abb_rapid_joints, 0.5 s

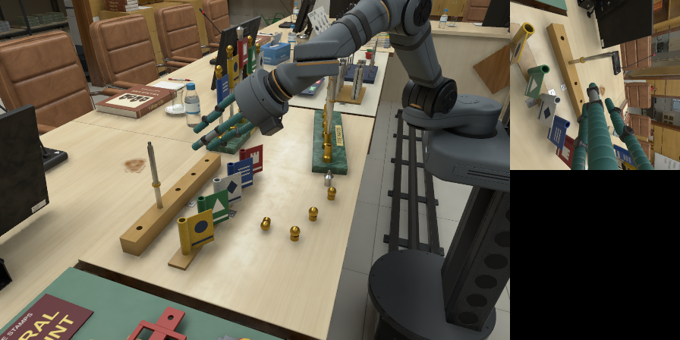R joints -36 -20 34 81 -73 52 -43, 649 459 191, 77 7 -63, 52 51 69, 42. Torso joints 631. Base. Camera 299 1078 535, 30 -80 -52, -94 -35 0
MoveAbsJ [-36.3,-19.5,34.4,81.0,-72.6,51.7,-43.5], vmax, fine, tool0;
g_MoveTo 42.0;
Set_torso [630.9];
Set_base [0.0,0.0,0.0];

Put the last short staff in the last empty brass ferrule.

MoveAbsJ [-31.8,-22.1,41.3,77.9,-84.0,34.3,-35.1], vmax, fine, tool0;
Set_base [0.0,0.3,0.0];
